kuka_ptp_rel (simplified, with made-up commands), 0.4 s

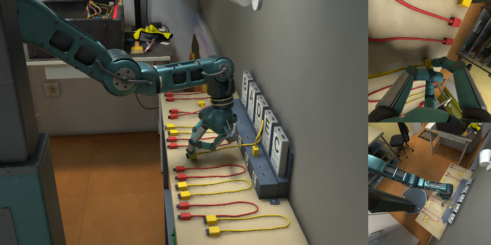R joints 70 42 48 -12 -85 -147, 233 -425 23, 0 51 -86, 27 83 49, 15, tips 0 22 124, 11 7 149, -11 6 149. Torso joints 670. Base. Camera -807 -291 688, 87 -9 -48, -10 -99 0

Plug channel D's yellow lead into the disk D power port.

PTP_REL {A1 -0.02, A2 -0.37, A3 1.53, A4 -0.11, A5 -0.97, A6 0.06}
GRIP(12.7)
